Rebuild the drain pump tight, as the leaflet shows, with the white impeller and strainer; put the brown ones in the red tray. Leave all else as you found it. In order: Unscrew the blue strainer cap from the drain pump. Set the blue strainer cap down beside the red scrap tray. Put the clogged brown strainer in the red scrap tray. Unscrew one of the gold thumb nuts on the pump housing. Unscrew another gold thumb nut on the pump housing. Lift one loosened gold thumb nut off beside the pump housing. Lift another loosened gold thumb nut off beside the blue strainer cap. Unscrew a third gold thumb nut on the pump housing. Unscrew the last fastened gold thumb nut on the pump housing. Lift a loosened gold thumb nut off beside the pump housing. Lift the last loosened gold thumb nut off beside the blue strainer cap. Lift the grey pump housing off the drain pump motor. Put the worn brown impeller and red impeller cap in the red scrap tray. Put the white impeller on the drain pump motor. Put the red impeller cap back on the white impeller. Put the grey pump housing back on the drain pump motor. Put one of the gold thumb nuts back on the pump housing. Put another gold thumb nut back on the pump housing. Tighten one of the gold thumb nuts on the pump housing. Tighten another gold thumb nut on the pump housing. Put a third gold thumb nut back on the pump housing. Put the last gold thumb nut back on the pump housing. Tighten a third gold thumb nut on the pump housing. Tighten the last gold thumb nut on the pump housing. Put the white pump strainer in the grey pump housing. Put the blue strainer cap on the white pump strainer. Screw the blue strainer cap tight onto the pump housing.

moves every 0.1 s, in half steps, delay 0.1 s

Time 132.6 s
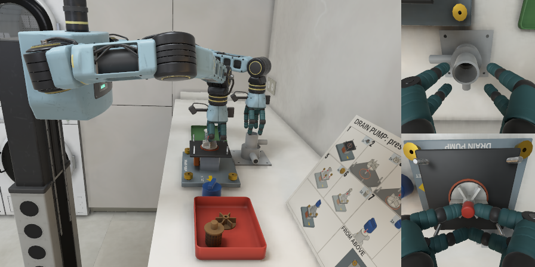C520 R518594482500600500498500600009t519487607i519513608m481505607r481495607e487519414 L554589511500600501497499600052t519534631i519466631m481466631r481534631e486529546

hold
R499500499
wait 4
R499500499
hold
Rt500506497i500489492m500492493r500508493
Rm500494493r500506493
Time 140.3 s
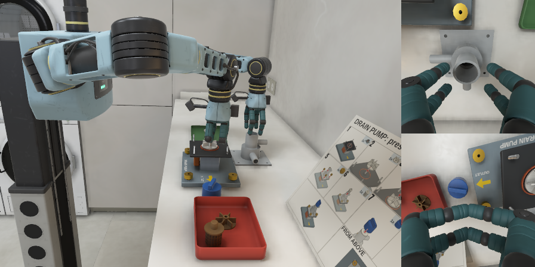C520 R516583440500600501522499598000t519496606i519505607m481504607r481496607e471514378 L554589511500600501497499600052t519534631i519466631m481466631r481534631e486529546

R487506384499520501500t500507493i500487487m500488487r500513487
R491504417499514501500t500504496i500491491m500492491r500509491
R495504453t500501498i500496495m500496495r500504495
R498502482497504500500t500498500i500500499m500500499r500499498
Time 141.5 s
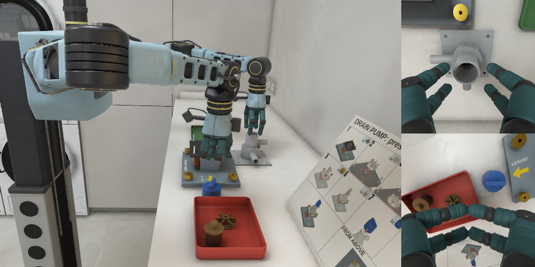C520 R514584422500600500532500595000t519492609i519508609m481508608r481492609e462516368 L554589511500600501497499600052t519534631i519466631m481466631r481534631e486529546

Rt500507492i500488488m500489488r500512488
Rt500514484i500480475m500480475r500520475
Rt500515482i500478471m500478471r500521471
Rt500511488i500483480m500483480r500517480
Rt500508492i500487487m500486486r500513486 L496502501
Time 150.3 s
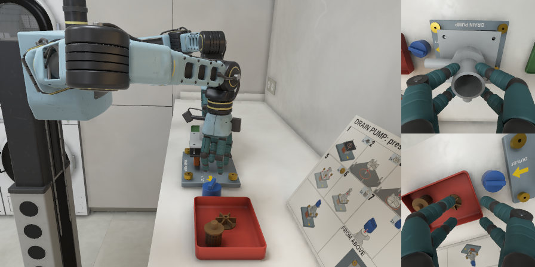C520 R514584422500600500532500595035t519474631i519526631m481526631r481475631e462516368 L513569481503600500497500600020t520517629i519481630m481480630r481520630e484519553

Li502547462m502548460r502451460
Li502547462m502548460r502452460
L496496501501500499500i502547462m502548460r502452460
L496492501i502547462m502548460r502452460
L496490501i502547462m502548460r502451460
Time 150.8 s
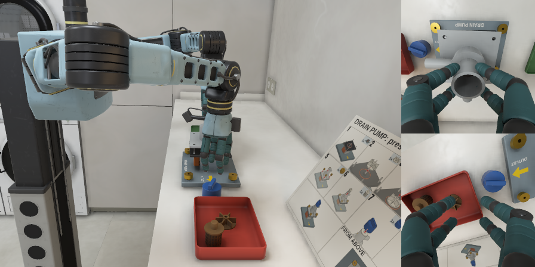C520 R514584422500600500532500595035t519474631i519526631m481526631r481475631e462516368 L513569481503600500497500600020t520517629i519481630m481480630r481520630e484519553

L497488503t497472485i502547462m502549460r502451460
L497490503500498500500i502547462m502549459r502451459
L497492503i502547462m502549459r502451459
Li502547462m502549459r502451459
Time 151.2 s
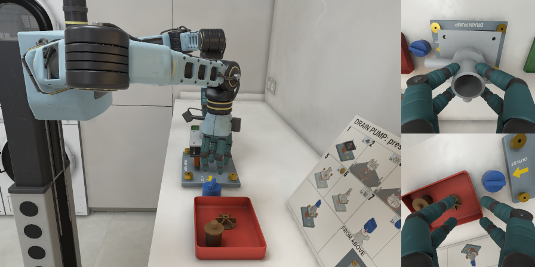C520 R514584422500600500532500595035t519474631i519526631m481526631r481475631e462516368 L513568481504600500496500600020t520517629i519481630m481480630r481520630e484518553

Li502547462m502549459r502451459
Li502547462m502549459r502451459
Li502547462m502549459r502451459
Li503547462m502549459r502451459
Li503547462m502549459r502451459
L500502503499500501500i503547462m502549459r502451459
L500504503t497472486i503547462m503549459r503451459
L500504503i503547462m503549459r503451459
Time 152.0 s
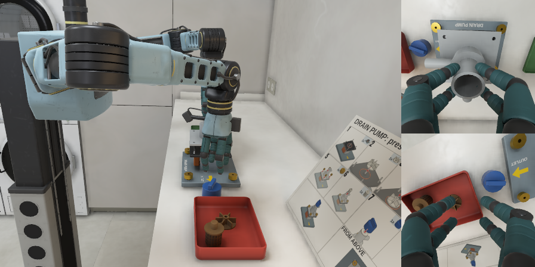C520 R514584422500600500532500595035t519474631i519526631m481526631r481475631e462516368 L513567481503600500496500600020t520517629i519481630m481480630r481520630e484518553

L497504503i503547462m503549459r503451459
L497506503i503547462m503548459r503451459
L497508503i503547462m503548459r503451459
L497508503i503547462m503548459r503451459
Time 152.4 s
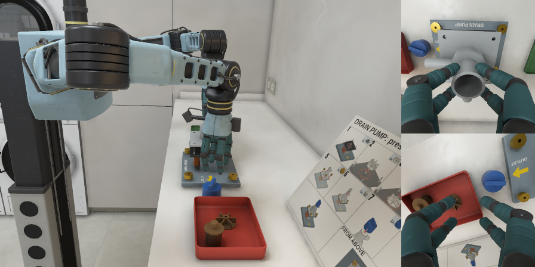C520 R514584422500600500532500595035t519474631i519526631m481526631r481475631e462516368 L513569481503600500496500600020t520518629i519481630m481480630r481520630e484519553

L497508503i503547462m503548459r503451459
L497508503i503547462m503548459r503451459
L499508501i503547462m503548459r503451458
L497508500i503547462m503548459r503451458
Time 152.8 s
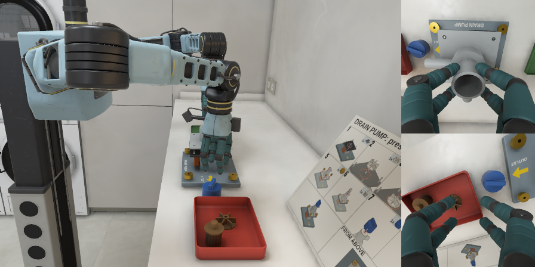C520 R514584422500600500532500595035t519474631i519526631m481526631r481475631e462516368 L513570481503600500496500600020t520518629i519481630m481480630r481520630e484519553

Li503547462m503548459r503451458
L497502503i503547462m503548459r503451459
Li503547462m503548459r503451458
Li503547462m503548459r503451458
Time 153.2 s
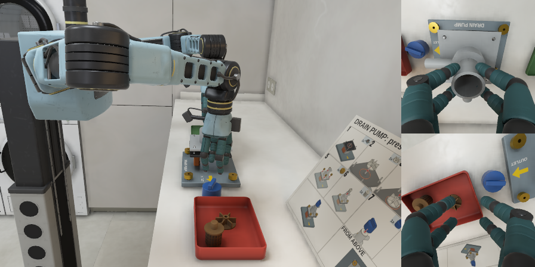C520 R514584422500600500532500595035t519474631i519526631m481526631r481475631e462516368 L513572481503600500496500600020t520518629i519481630m481480630r481520630e484520553

Li503547462m503548459r503451458
Li503547462m503548459r503451458
Li503547462m503548459r503451458
L497500500i503547462m503548459r503451458
L497504500i503547462m503548459r503451458
L497510503i503547462m503548459r503451458
L497514503i503547462m503548459r503451458
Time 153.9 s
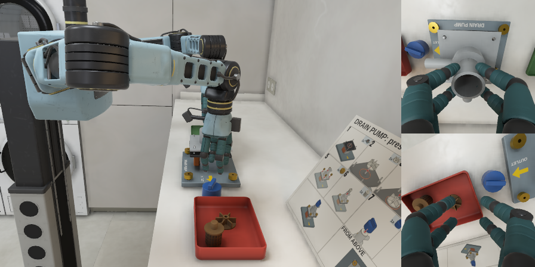C520 R514584422500600500532500595035t519474631i519526631m481526631r481475631e462516368 L513572481503600500496500600020t520518629i519481630m481480630r481520630e484521553

L497516503i503547462m503548459r503451458
L497516503i503547462m503548459r503451458
L497516503i503547462m503548459r503451458
L497516503i504547462m503548458r503451458
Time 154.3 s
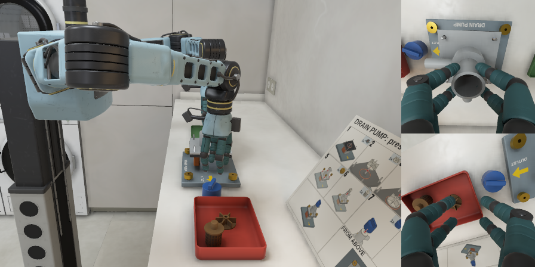C520 R514584422500600500532500595035t519474631i519526631m481526631r481475631e462516368 L513575481503600500496500600020t520518629i519481630m481480630r481520630e484522553

L496520501i504547462m503548458r503451458
L497524503t497471485i504547462m503549458r503451457
L497526503t499468480m500548461r500451460
hold
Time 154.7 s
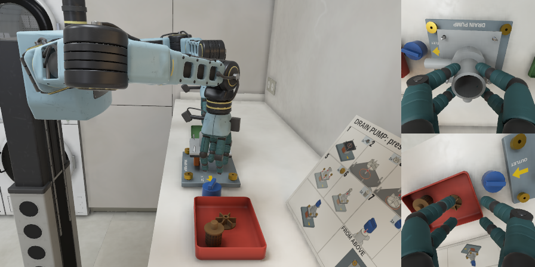C520 R514584422500600500532500595035t519474631i519526631m481526631r481475631e462516368 L513576481503600500496500600020t520518629i519482629m481480630r481521630e484522553

Lt498468480i500547462m500549460r500450459
Lt497468480i500548460m500549458r500449457
hold
hold
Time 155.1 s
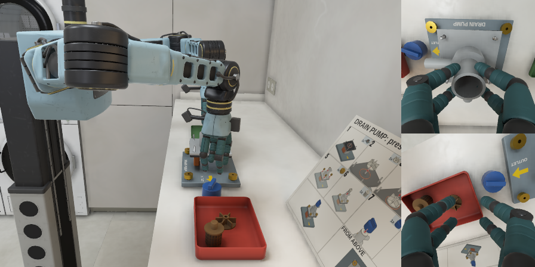C520 R514584422500600500532500595035t519474631i519526631m481526631r481475631e462516368 L513576481504600500496501600018t521516628i519482629m481480630r481521630e484522553

R496504507501514501500 L497516503t499482492i500530485m500531484r500468484
R492510514501532504500 L497506503t501500500i500499500m500501500r500500499
R484522526504560507500 L496500501t500502500i500498500m500498500r500502500
R474530536506586508500 L496496501t499504500i500497500m500496500r500504500
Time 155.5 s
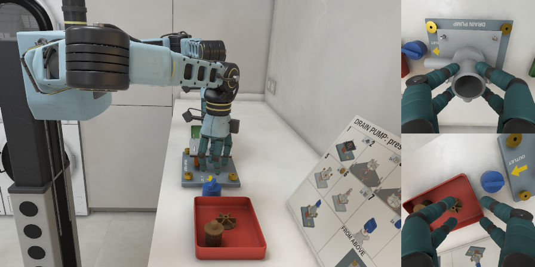C520 R513585424498600501543500590035t519474631i519526631m481526631r481475631e462517368 L513576481503600500496500600022t522518628i519480629m481479630r481522630e484522553

R463536547509606508500e507508504 L494494503t499511501i500490500m500490500r500510500
R456540552511616508500e501510499 L497492503t499515502i500486501m500487500r500512500
R452542556514620508500e499512496 L497482503t498515502i500488501
R450544560517622505500e496516493 L500472506500496500500t498507501i500494501m500495500r500504500
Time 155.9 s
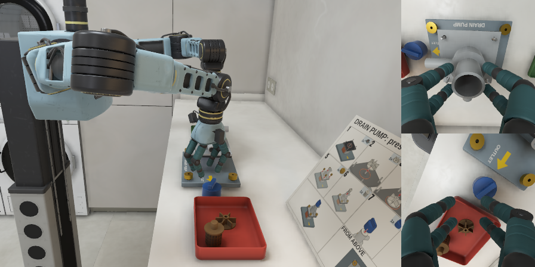C520 R507592432496600508588499547035t519474631i519526631m481526631r481475631e463518369 L513575482503600500496500600044t520530630i519470630m481469630r481532630e484522553

R449544565517624503500e499514496 L512458520500486506500t499501501m500499501r500501501
R449544567517624500500e506514503 L526454539499472510500
R449542570517618497500 L546474564496454518500
R455538570514608494500 L560504582493440521500e492512534
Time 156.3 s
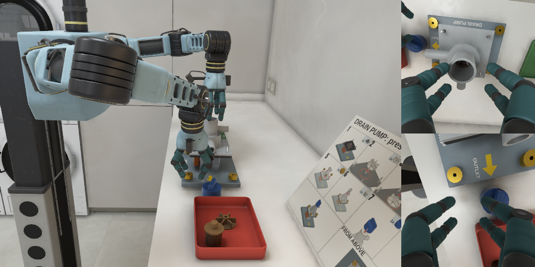C520 R499600443505598517596499474035t519474631i519526631m481526631r481474631e463521368 L516568485499600500485500599052t519534631i519466631m481466631r481535631e484520554

R463530559511586494500 L562548591492436523500e494526535
R474522544510562496500 L558582587490438521500
R485512524507536496500 L551608577490444519500
L544620564490452516500
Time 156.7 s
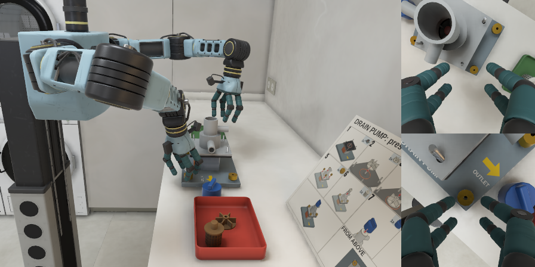C520 R493605452517597518572500431035t519474631i519526631m481526631r481474631e468524372 L527577500486599491449500586051t519534631i519466631m481466631r481535631e482524561

R496500501 L533624552493462510500
L523620539493470507500
L513598527494480503500
L507570515497488500500
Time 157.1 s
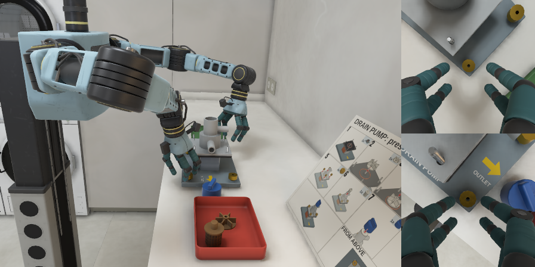C520 R493605453519596518569500428035t519474631i519526631m481526631r481474631e469525373 L533600510481597482430500571051t519534631i519466631m481466631r481535631e481537563

L502538507
hold
hold
L497500500
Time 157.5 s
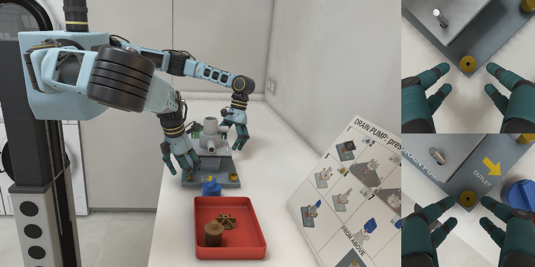C520 R493605453519596518569500428035t519474631i519526631m481526631r481474631e469525373 L534605510482597481428500570051t519534631i519466631m481466631r481535631e480540563

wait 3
L499498499
hold
hold
L497500500
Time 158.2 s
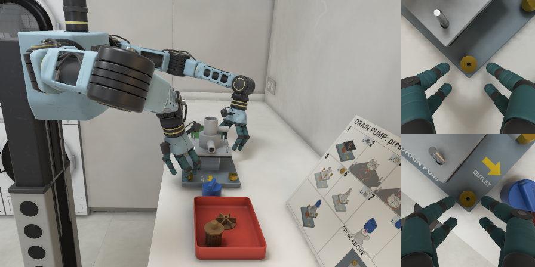C520 R493605453519596518569500428035t519474631i519526631m481526631r481474631e469525373 L534605510482597481428500570051t519534631i519466631m481466631r481535631e480540563

L497500500
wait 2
R499502501500498500500 L497502500t500495500i500505500m500505500r500495500e501496496
R497506500499496501500 L496506499e504496493
R497510500499494501500 L494510500t500495500m500505500r500495500
R497512500 L494512500t500496500i500505500m500505500r500495500
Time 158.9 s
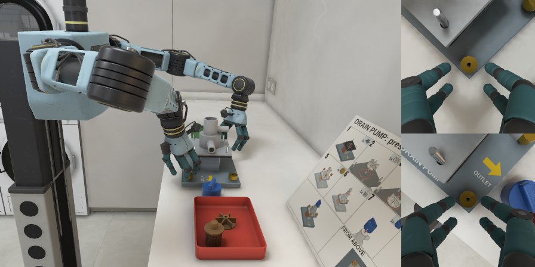C520 R493606453519597518570500429035t519474631i519526631m481526631r481474631e469525373 L534606510482597481428500570045t519530631i519469631m481469631r481532631e481539563

R499514499500496500500 L496512501t500497499m500505499r500495499
R499514499 L497512500t500486496i500520495m500521494r500479494
R497514500 L497512500t500497499i500504499m500505499r500495499
R497512500 L497512500t500502501i500498501m500497501r500502501
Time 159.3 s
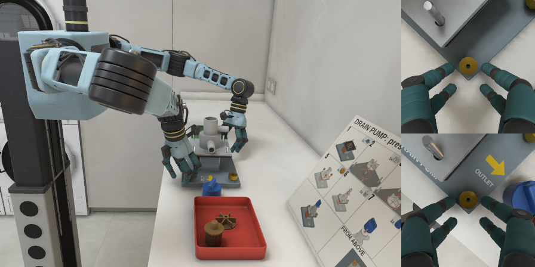C520 R493608453518597518572500431035t519474631i519526631m481526631r481474631e469526373 L533608510482597481428500570032t519524630i519476630m481477630r481524630e480540563

R497512500 L497512500501500501500
R499510501 L497510500
L497506500
R497502500
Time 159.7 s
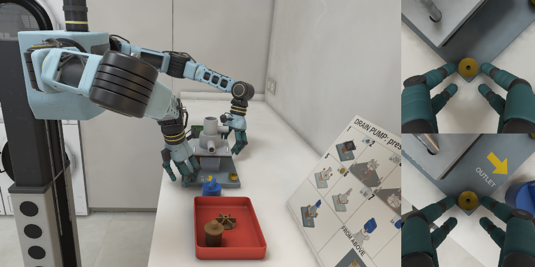C520 R493611453518597519572500431035t519474631i519526631m481526631r481474631e470527374 L533611510482597482428500570034t519525631i519475631m481475631r481525631e481541562

R497500500 Lr500501500
hold
hold
R497498500500502500500t500506500i500495500m500495500r500505500 L497498503499500499500t500495500i500505500m500505500r500495500
R499498499
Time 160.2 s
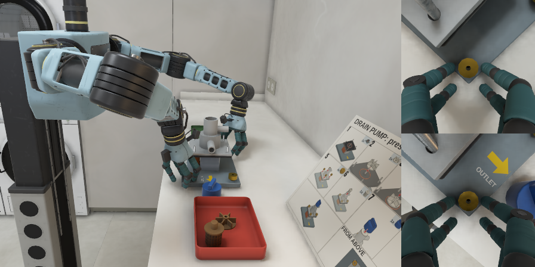C520 R493611453518597519572500431035t519474631i519526631m481526631r481475631e470527374 L533611510482597482428499570035t519526631i519474631m481474631r481526631e481541562

Rt500506500i500495500m500495500r500506500 L497498503499498499500t500495500i500505500m500505500r500495500
Rt500505500i500495500m500495500r500506500 Lt500495500i500505500m500505500r500495500
Ri500495500m500495500 Lt500495500i500505500m500505500r500495500
Rt500508498i500489497m500490497r500511497 Lt500492498i500514496m500513496r500487496
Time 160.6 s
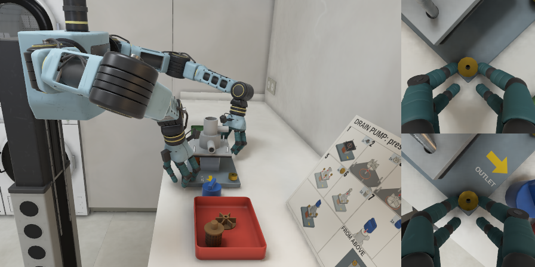C520 R493611453518597518571500430023t519481632i519521631m481520631r481481631e470527374 L533611510482597481428500569023t519519631i519479631m481480631r481520631e480541563

Rt500522489i500468483m500470484r500531483 Lt499476488i500537479m500535480r500465480
Rt500532481i500456469m500459471r500541470 Lt499466478i500549461m500545463r500455463
Rt500525486i500462477m500474483r500526482 Lt500471483i500543469m500529477r500470477
Rt500519491i500468483m500484491r500515490 Lt500478489i500537478m500520487r500479487
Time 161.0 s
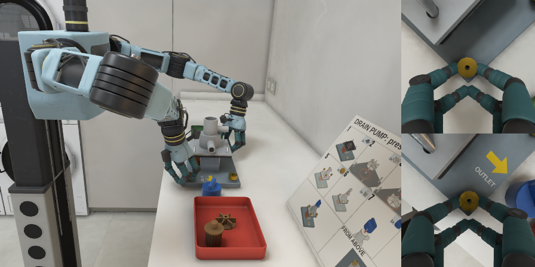C520 R493611453518597518571500430018t519484630i519519631m481506626r481496626e470527374 L533611510482597481428500569018t518516630i519481631m481495625r481505626e480541563

Rt500516493i500471486m500488494r500512493 Lt501481491i500535480m500518489r500482489
R497496500t500516494i500473487m500489494r500511494 L497496500t500481492i500533482m500516491r500483490
R499486501 L497484500500498500500t500481492r500483490
R499468504500498500500m500488494 L494464497500494500500i500532482r500484490
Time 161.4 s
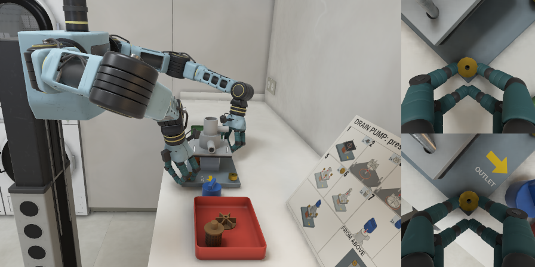C520 R493611453518597518571500430019t519483630i519519631m481506626r481495626e470527374 L533611510482597481428500569019t519517630i519481631m481495626r481505626e480541563

R500442508500494500500t500516493m500489494 L491434495500482500500t500482492i500532483m500516491
R500418514500490500500e496458499 L486408492500468500500
R505402524499484499500t500515494i500475488m500490495r500510495e502450507 L480398483500452500500i500531483m500515491r500485491
R506402531500478500500e504452513 L476402479499440501500
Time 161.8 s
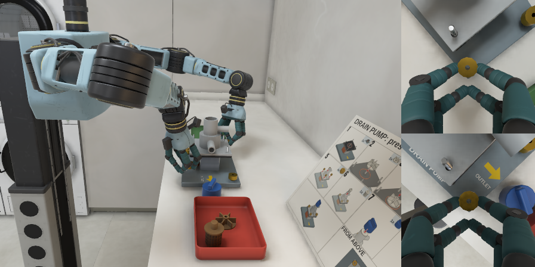C520 R494598455517597519575500434019t519483630i519519631m481506626r481495626e469521373 L532597508486597478417501555019t519517630i519481631m481495626r481505626e479535568

R508422532500476500500 L476428479499442501500
R508448527500478500500 L480454483499452501500
R506472517 L487478488499470501500
L494490494e500488503
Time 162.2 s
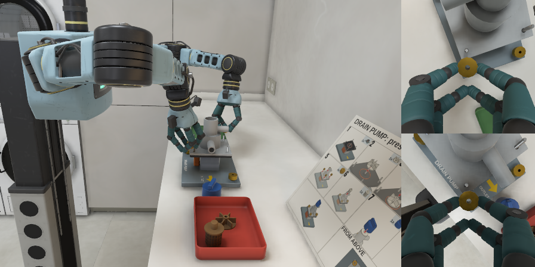C520 R495587460515597521583500444020t519483630i519519631m481506626r481495626e470516375 L529587505493597475404501530019t519517630i519481631m481495626r481505626e477532572

R499496501e501500501 Le501492499
Re501498501
hold
hold
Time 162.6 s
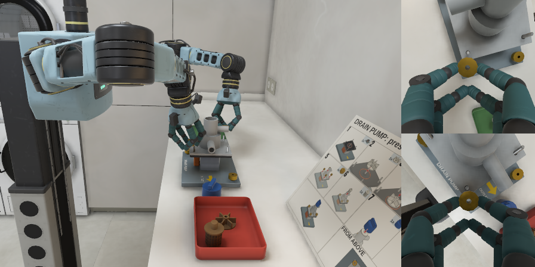C520 R495586460514597521583500445020t519483630i519519631m481506626r481495626e470516376 L528586505493596474403500526019t519517630i519481631m481495626r481505626e477530573

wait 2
R499500501 L497498497
R500500506 L496498493i499532483
R502500510 L494500489
R503500511 L494500486i499532483
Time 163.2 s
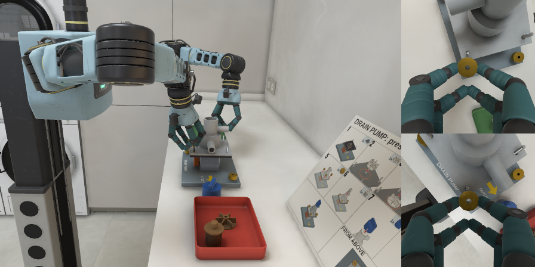C520 R496587460514597521583500444020t519483630i519519631m481506626r481495626e471516376 L528586504493596474404500526019t519517630i519481631m481495626r481505626e477530572

R504500513 L494500486i499532483
R506500511501498499500 L494500486501500499500i499531483
R503500511 L493500487t500482493i499531483
R503500511 L493500487i499532483
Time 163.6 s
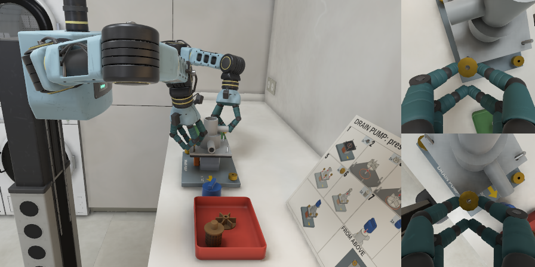C520 R497587462514597521583500445020t519483630i519519631m481506626r481495626e472516378 L528587502493596475404500526019t519517630i519482631m481495626r481505626e478530571

R503500508 L494500489500502500500i499532483
Li499531483
R500502503 L497502497t500483493i499530484m500514492
R499504501 L499504499i499530484r500486492
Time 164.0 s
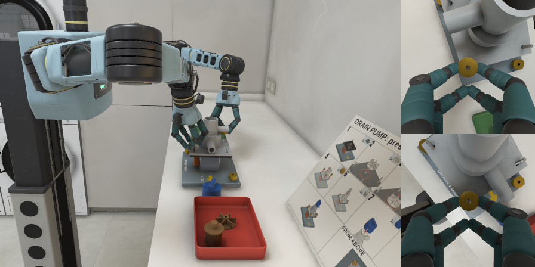C520 R498587464514597522584500445020t519483630i519519631m481506626r481495626e473516379 L527587500493597475404500527019t519517630i519482631m481495626r481505626e478531570

R497506500 L497504500i498530484
R497508500 L497506500i498530484
R496510499 L497510500i498530484
R497512500 L497512500i498530484
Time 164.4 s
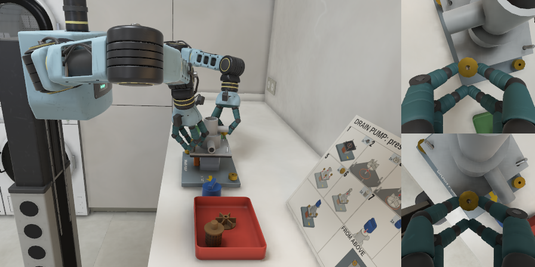C520 R498588464515597522584500445019t519483630i519519631m481506626r481495626e474517380 L527588500493597475404500527019t519517630i519482631m481495626r481505626e479531570

R497512500t500514495i500474487 L497512500i498530484
R497512500 L499512501i498530484
R497512500 L499512501i498530484
R497512500i500475488r500510495 L497512500i498530484
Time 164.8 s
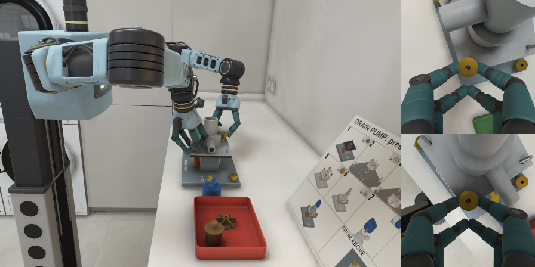C520 R498591464515597522584500445020t519483631i519519631m481506626r481495626e474518380 L527590500493597475404500527019t519517630i519482631m481495626r481505626e479532570

R497510500i500476488m500491495r500509495 L497510500i498530484
Ri500476489m500491496 Li498530484
Rt500514495m500492496 L497502500i498530484
R497498500 L497498500t500481492i498531483m500515491r500484491
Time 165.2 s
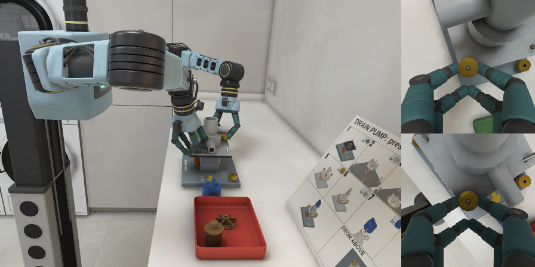C520 R498592464515596522584500445020t518483631i519519631m481506626r481495626e474518380 L527592500493597475404500527019t518518630i519482631m481495626r481505626e478533570

Li498531483
Li498531483
Li498531483
Li498531483
Li498531483
R497500503500512500500 L499498499500510500500i498531483r500485491
R492500509499548501500 L506500497501544501500i498531483
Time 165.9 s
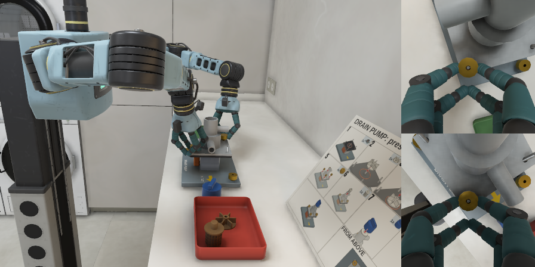C520 R498592464515597522583500445020t518482631i519518631m481506626r481495626e474518380 L527592500493597475404500527019t518518630i519482631m481495626r481505626e478533570

R489500512500572503500 L510500493501568501500i498531483
R490502510500560500500 L507500496500558500500t500482493i497531483
L503500497i497531483
Lt501481492i497531483
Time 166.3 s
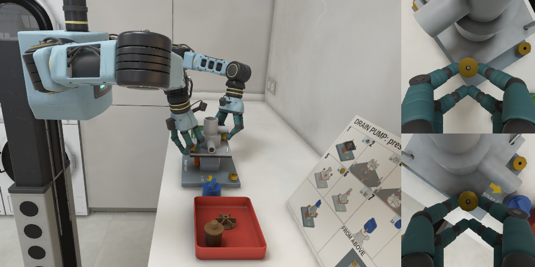C520 R496592465520597516561500420020t518482631i519518631m481506626r481495626e476518383 L529592499485597479417500556019t518518630i519482631m481495626r481505626e481534564

R499500501500502500500 L497500500i497530483
Li497530483
R499498501 Lt500482492i497530483
Li497530483
Li497530483
Li497530483
R497500500t500510497i500482493m500494497r500506497 Lt500486495i498523489m500511494r500488494
Rt500504499i500494498m500498499r500502499 Lt500495499i499508497m500504498r500496498
Rt500499500i500501500m500501500r500499500 Lt500501500i500499500m500499500r500501500
Rt500497500i500503500m500503500r500497500 Lt500503500i500498500m500497500r500504500
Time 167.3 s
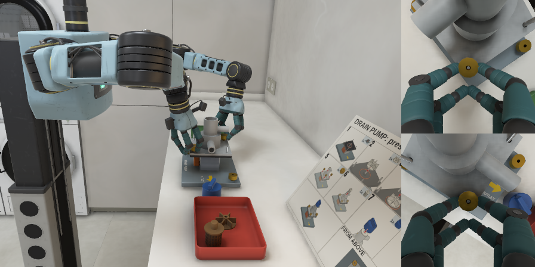C520 R496592465521597515559500419021t518482631i519520631m481507627r481494627e477518384 L529592499485597479418500558021t519519630i519481630m481494626r481506627e481534563

Rt500497500m500503500r500497500 Lm500497500r500503500
hold
L497500500m500499500
Ri500499500m500506502r500492502 Lt500498500r500499500
R500500503m500508503r500490503 L496500499m500501500r500499500
